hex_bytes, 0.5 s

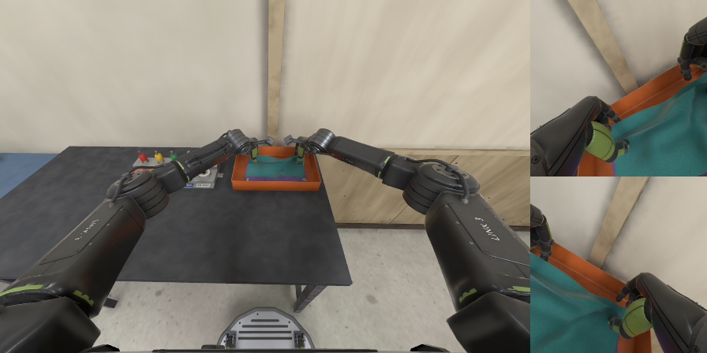R 138 497 597, -15 98 15, 2 -15 99, 17, tips 15 24 124, 15 69 125, 6 44 74, -10 41 64, -21 40 58. L -39 501 595, 16 98 13, -3 14 -99, 17, tips 15 -24 124, 15 -70 126, 6 -44 72, -10 -40 65, -22 -40 57. Base. Head 0 46. Camera 1396, 0 72 69, 100 0 0

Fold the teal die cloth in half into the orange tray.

82383570A800800800D268008008008008008008008008008007FF80D8017F780E8237CB70D800800800D218008008008008008008018018188008008007FE80080F800800800800800
